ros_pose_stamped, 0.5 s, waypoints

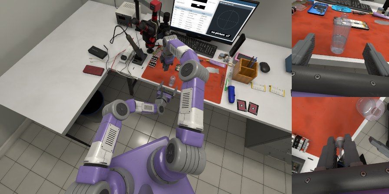R 584 -393 125, 1 0 -100, -100 9 -1, 18. L 469 -378 64, 66 -73 -17, -74 -67 0, 94. Camera 31 -24 886, 45 -18 -88, -37 -93 0
right_pose: {position: {x: 0.5835, y: -0.3931, z: 0.1247}, orientation: {x: -0.675, y: 0.738, z: -0.006, w: 0.003}}
right_gripper: {position: 0.0184}
left_pose: {position: {x: 0.4694, y: -0.3777, z: 0.0640}, orientation: {x: 0.700, y: -0.311, z: 0.587, w: 0.262}}
left_gripper: {position: 0.0940}

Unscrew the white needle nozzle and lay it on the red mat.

right_pose: {position: {x: 0.5942, y: -0.3894, z: 0.0462}, orientation: {x: -0.596, y: 0.803, z: -0.009, w: 0.008}}
right_gripper: {position: 0.0000}
left_pose: {position: {x: 0.4163, y: -0.3144, z: 0.0918}, orientation: {x: 0.700, y: -0.311, z: 0.587, w: 0.263}}
